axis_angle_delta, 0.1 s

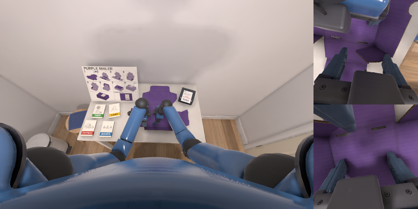R 483 28 819, 0 36 -93, 100 0 0, 89. L 436 97 884, -1 0 -100, -100 -1 1, 77. Base. Camera 91 1 1699, 51 1 -86, 3 -100 0

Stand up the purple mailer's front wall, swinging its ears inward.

right position: -0.1 0.0 -0.7; rotation: -0.05 -0.09 0.99 0.3; gripper: 8.9
left position: 1.9 0.1 -0.3; rotation: 0.02 -0.98 -0.17 0.7; gripper: 6.9
base: 0.0 0.0 0.0
